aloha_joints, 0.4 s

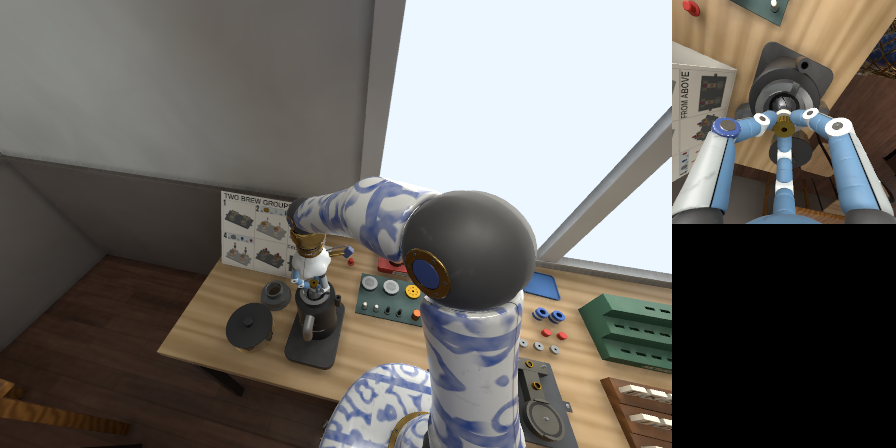R joints -40 19 8 110 -4 51 -124, 347 308 260, 0 0 -100, -99 10 0, 19, tips 0 -17 146, 15 8 146, -15 10 146. Torso joints 580. Base. Camera 19 170 846, 68 16 -71, 23 -97 0
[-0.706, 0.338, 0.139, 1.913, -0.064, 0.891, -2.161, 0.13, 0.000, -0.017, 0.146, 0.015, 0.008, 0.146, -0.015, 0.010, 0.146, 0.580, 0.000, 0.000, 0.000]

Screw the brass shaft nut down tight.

[-0.833, 0.334, -0.006, 1.913, -0.011, 0.890, -1.314, 0.03, 0.000, -0.003, 0.139, -0.003, -0.001, 0.136, 0.001, -0.002, 0.136, 0.580, 0.000, 0.000, 0.000]
